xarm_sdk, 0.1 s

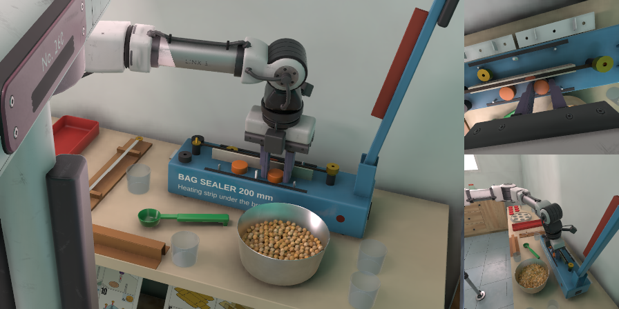R 673 -388 85, 14 -4 -99, -26 -97 0, 29. Base. Camera -300 -310 710, 85 0 -52, 4 -100 7
arm.set_servo_cartesian([673.2, -388.4, 85.1, -179.9, -8.4, -15.0])
arm.set_gripper_position(223)
base.move(0.0, 0.0, 0.0)

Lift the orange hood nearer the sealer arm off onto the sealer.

arm.set_servo_cartesian([673.2, -388.4, 83.9, -179.9, -8.3, -15.1])
arm.set_gripper_position(339)
base.move(0.0, 0.1, 0.0)
